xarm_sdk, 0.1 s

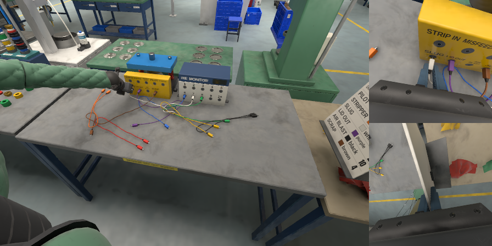R 775 -477 380, -3 20 -98, 13 -97 -20, 4. L 870 647 54, 64 8 -76, 13 -99 0, 12. Base. Head 19 45. Camera 141 27 670, 67 24 -71, 33 -94 0
right.set_servo_cartesian([774.7, -477.1, 380.0, -168.3, 0.0, 7.6])
right.set_gripper_position(30)
left.set_servo_cartesian([870.3, 646.6, 53.9, 179.7, -40.5, 7.7])
left.set_gripper_position(92)
base.move(0.0, 0.0, 0.0)
head.move(19.5, 44.5)

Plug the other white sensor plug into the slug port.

right.set_servo_cartesian([774.3, -477.4, 382.9, -167.8, 0.0, 7.6])
right.set_gripper_position(0)
left.set_servo_cartesian([882.1, 648.2, 54.8, 179.8, -40.8, 7.7])
left.set_gripper_position(50)
